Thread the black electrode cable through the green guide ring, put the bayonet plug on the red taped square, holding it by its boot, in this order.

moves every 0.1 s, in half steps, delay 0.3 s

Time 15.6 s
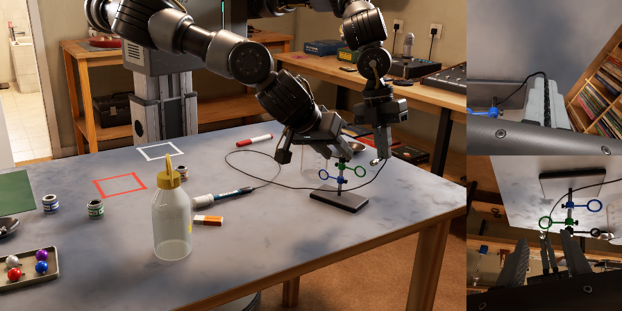C522 R559588466561569539429526566040e460520473 L590600491515596478570474434003e578512564

hold
R502500501500500500480 L497502497503500499500
R503502503 L494504493504500495500
R506504507 L487506489507500494500
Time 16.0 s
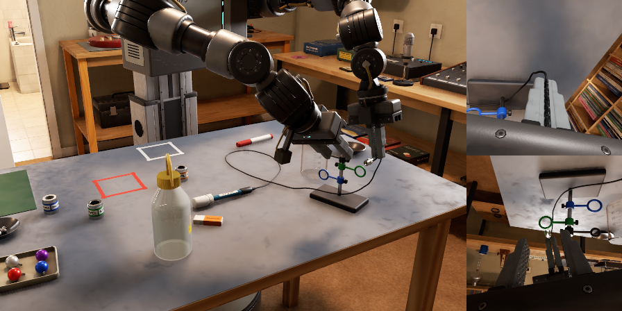C522 R559588466561569539429526566040e460520473 L588601492515596478571474434003e580512565

R508504507 L485506483507498492500
R512506509 L482506480507498494500
R511506511 L482504480
R510506512 L482502480501500498500
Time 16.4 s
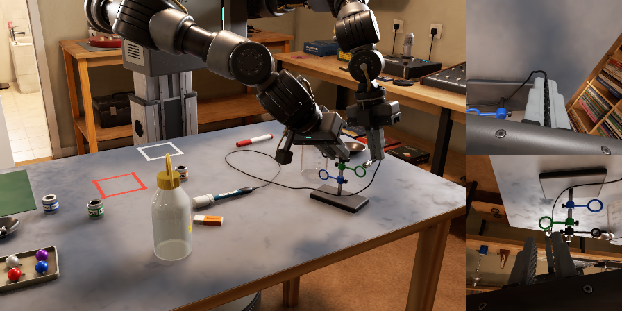C522 R559589466561569539429525566020e461520473 L587602491518597481570474433003e575513562

R511506511 L482500480
R511506511 L479500481
R512506509501500498500 L479500481
R512508509 L483498483
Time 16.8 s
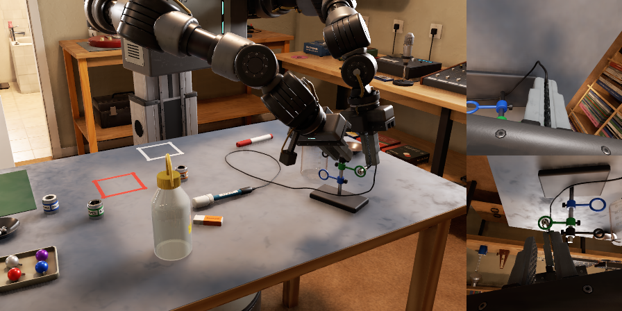C522 R562590468561569539429525566020e463521474 L583603486521597484570474433003e566516556

R513510511 L483496483
R515512512 L486494486
R517514513 L487494489
R518518513 L488494491
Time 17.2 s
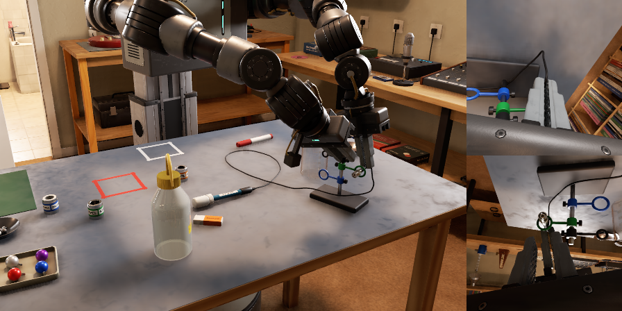C522 R564592470562568539429526566020e465523475 L579603482521597484570474433003e560518552

R520522514 L492496493
R519520512 L494498493
R517516511 L495498496
R512514507
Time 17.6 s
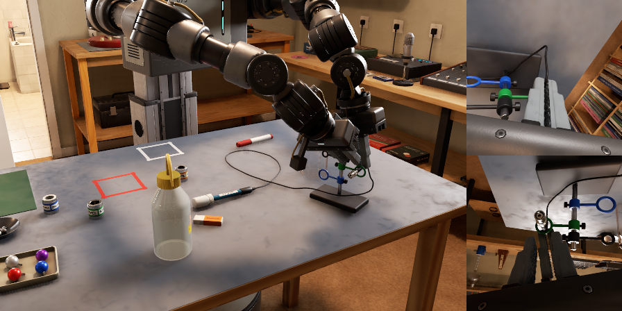C522 R567595473562568539429526566020e468526477 L576601480521597484570474433003e555519550

R509510505
R507506505
R503504503
L500500500
